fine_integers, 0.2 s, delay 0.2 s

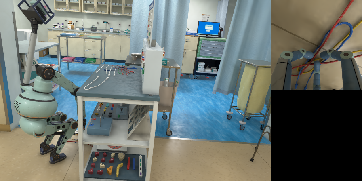R 331 -23 22, 1 -2 -100, 79 62 -1, 21, tips 0 -19 133, 16 9 132, -16 9 133. Base. Camera -811 -1680 1336, 73 60 -33, 66 -75 7
33090,-2269,2164,13666,28141,-189,2083,0,-1869,13291,1594,893,13240,-1579,922,13270,0,0,0

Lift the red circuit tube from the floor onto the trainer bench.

33083,-2211,685,13599,28202,-84,2087,0,-1868,13290,1541,942,13267,-1602,926,13283,2,-2,0
